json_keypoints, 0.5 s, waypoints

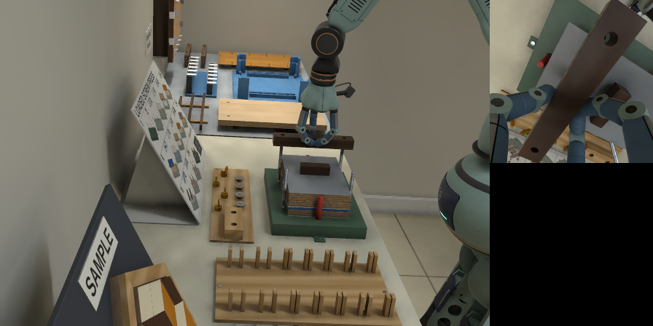R 416 -86 141, 2 -6 -100, -14 99 -6, 22, tips 0 -28 146, 7 12 141, -7 12 141. Base. Camera 454 1325 671, 8 -91 -40, -99 -12 7
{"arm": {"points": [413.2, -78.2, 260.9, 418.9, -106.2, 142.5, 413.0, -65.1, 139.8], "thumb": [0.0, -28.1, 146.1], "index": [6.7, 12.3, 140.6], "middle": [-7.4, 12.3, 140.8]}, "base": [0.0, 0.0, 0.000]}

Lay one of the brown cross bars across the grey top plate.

{"arm": {"points": [413.5, -77.9, 251.5, 417.9, -99.4, 132.8, 414.4, -73.4, 130.9], "thumb": [0.0, -12.7, 140.2], "index": [6.2, 3.8, 138.7], "middle": [-6.9, 3.8, 138.8]}}
